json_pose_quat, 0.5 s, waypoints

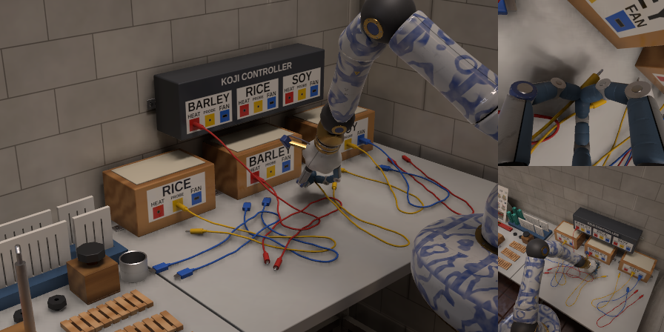R 631 -54 840, 51 -24 -82, 1 -96 29, 2, tips 0 -9 132, 6 4 128, -8 7 132. Base. Camera -500 1107 1548, 70 -60 -38, -65 -76 -1
{"arm": {"position": [0.631, -0.054, 0.840], "rotation": [0.139, 0.954, 0.042, 0.264], "gripper": 0.002, "thumb": [0.000, -0.009, 0.132], "index": [0.006, 0.004, 0.128], "middle": [-0.008, 0.007, 0.132]}, "base": [0.000, 0.000, 0.000]}

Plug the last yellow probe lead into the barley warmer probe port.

{"arm": {"position": [0.636, -0.023, 0.875], "rotation": [0.114, 0.935, 0.158, 0.297], "gripper": 0.000, "thumb": [0.000, -0.002, 0.128], "index": [0.002, 0.001, 0.126], "middle": [0.001, 0.000, 0.125]}}
